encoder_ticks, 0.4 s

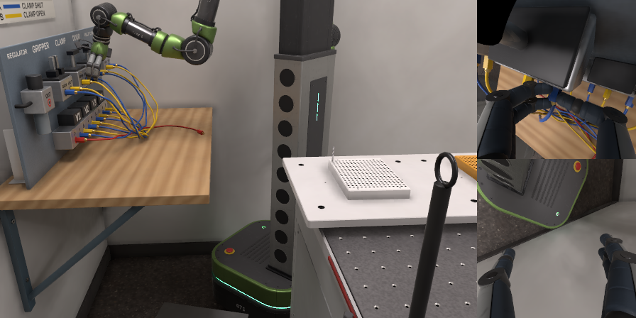R joints 1 -30 44 -23 -29 -10, 4 -218 623, 37 16 -91, 78 48 40, 126, tips 0 -75 146, 12 74 147, -12 74 147. L joints 35 9 107 11 -98 103, 443 531 1072, -15 48 -86, 74 -53 -42, 3, tips 0 8 126, 12 -13 132, -12 -11 130. Torso joints 799. Base. Camera -884 1323 1346, 59 -72 -37, -77 -63 -1
2057,1711,2552,1792,1713,1939,126,0,-75,146,12,74,147,-12,74,147,2445,2154,3261,2168,939,3217,3,0,8,126,12,-13,132,-12,-11,130,799,0,0,2048

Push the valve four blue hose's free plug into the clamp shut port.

2056,1712,2551,1792,1714,1940,126,0,-75,146,12,74,147,-12,74,147,2443,2142,3279,2167,937,3219,0,0,-8,114,12,6,120,-12,4,121,799,1,1,2048
